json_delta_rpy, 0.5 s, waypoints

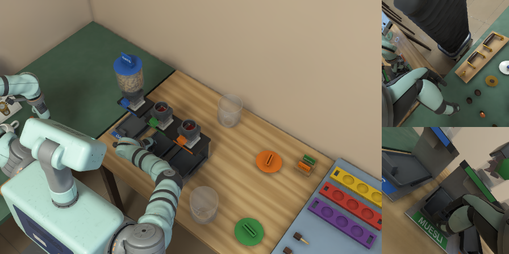R 498 142 34, 10 -2 -99, 99 -6 10, 7, tips 13 29 104, 18 49 105, 3 49 105. L 289 498 220, 7 54 -84, 4 84 54, 31, tips 13 -9 104, 12 -69 105, 5 -37 62. Base. Camera -165 -556 1478, 48 35 -80, 58 -81 -1

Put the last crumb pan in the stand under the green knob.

{"right": {"position": {"x": 0.0, "y": 0.8, "z": -0.6}, "grip": 0.13, "thumb": {"thumb_x": -0.1, "thumb_y": -1.3, "thumb_z": 0.0}, "index": {"index_x": -0.1, "index_y": 2.4, "index_z": 0.1}, "middle": {"middle_x": -0.3, "middle_y": 2.3, "middle_z": 0.1}}, "left": {"position": {"x": 0.1, "y": 0.3, "z": -0.1}, "thumb": {"thumb_x": 0.2, "thumb_y": -0.3, "thumb_z": 0.5}, "index": {"index_x": 0.0, "index_y": 0.2, "index_z": 0.0}, "middle": {"middle_x": 0.0, "middle_y": -0.1, "middle_z": -0.6}}, "base": {"forward": -0.1, "left": 0.1, "turn_left": 0.0}}
